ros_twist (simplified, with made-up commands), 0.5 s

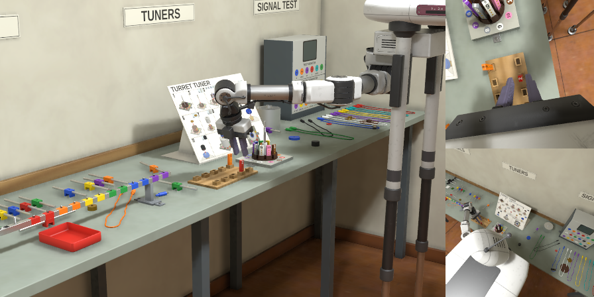R 497 523 88, 0 -37 -93, -100 0 0, 25. Base. Camera -793 2336 659, 58 -78 -24, -80 -60 -1

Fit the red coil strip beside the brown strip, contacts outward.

twist: {linear: {x: 0.001, y: -0.004, z: -0.029}, angular: {x: 0.00, y: 0.00, z: 0.02}}
gripper: {position: 0.020}
cmd_vel: {linear: {x: 0.000, y: 0.000}, angular: {z: 0.000}}
